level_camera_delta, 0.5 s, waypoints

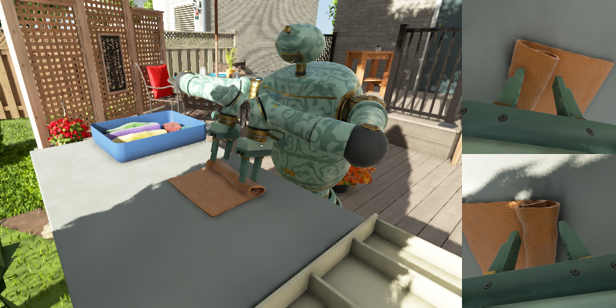R -36 381 872, -20 97 -14, 66 23 71, 57. L 56 381 715, -16 98 -14, -73 -21 -65, 43. Base. Camera 1232, 0 39 92, 100 -1 0

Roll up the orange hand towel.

R504530503499500501493 L498528499500500501496 B500500500
